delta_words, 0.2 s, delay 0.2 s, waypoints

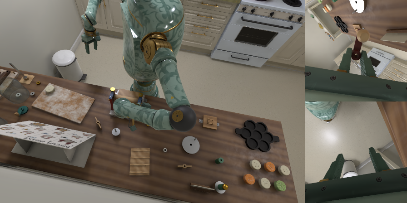R -353 863 869, -13 98 -17, -53 -21 -82, 59. L 95 778 353, 85 52 9, -42 56 71, 21. Base. Camera 1014, 7 87 48, 100 -8 0

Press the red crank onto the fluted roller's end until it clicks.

R right 0 tipaway 0 L right 0 close 21 B516495490
